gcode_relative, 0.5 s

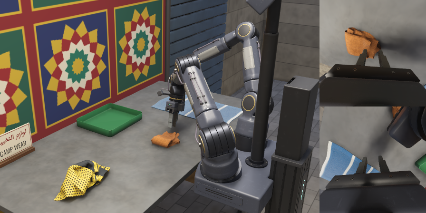R 455 -282 927, 0 0 -100, 76 65 0, 34. L 450 -124 868, -2 26 -97, 7 -96 -26, 34. Base. Camera -469 1388 1714, 51 -77 -39, -83 -55 1

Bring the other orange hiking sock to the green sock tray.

T1 G91 G1 X-3.3 Y57.3 Z-3.7 A0.1 B0.1 C-9.7 S64.0
T2 G91 G1 X4.6 Y74.2 Z34.8 A0.0 B0.0 C0.0 S36.4
